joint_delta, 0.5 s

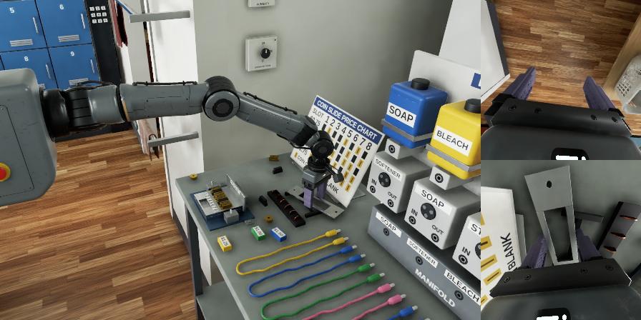R joints 64 100 -144 40 -17 54 45, -46 -891 22, 0 0 -100, -38 92 0, 57. L joints 33 -12 -12 74 -10 -109 27, 579 58 34, 0 0 -100, 0 100 0, 94. Torso joints 554. Base. Camera -916 -289 786, 80 -31 -51, -37 -93 -1

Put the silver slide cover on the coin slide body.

R457508558510474497479488 B500500500
